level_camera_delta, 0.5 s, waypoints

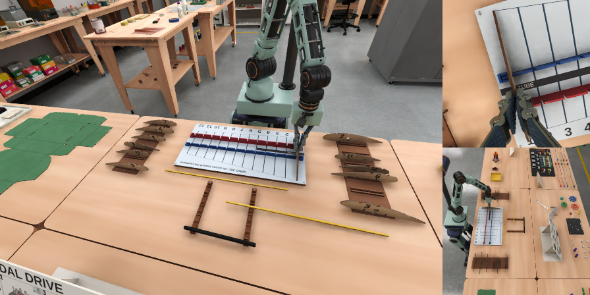R 269 568 601, 0 100 0, -97 0 25, 3. Base. Camera 611, -5 68 73, 100 7 0

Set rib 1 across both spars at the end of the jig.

R499501500501500500513
